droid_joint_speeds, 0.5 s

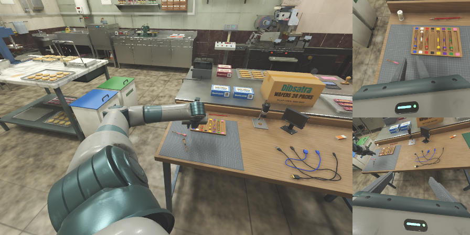R joints 58 39 -44 113 -103 70 24, 652 -76 276, 37 69 -62, 67 -66 -34, 128. L joints 22 69 -28 109 -145 89 85, 558 638 81, 31 50 -81, 85 -53 0, 32. Torso joints 720. Camera 101 76 659, 43 69 -58, 85 -53 0

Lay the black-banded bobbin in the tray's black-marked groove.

[0.00, 0.00, 0.00, 0.00, 0.00, 0.00, 0.00, 0.00, -0.24, 0.01, -0.02, 0.35, -0.15, 0.26, 0.50, 0.75, 0.000]
